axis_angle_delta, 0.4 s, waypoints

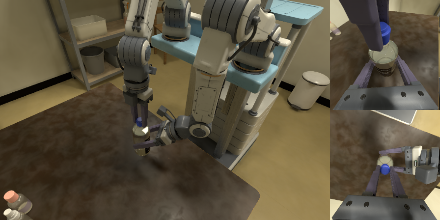R 696 43 162, 0 0 -100, -21 98 0, 27. L 698 39 68, 40 -71 -58, -87 -48 0, 60. Camera 952 392 604, -54 -50 -67, -70 71 3

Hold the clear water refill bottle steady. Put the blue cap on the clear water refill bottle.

right position: -0.2 -0.1 -0.1; rotation: 0.01 0.00 -1.00 59.7; gripper: 0.0
left position: 0.0 0.0 0.0; rotation: 0.12 0.79 0.60 0.2; gripper: 5.0
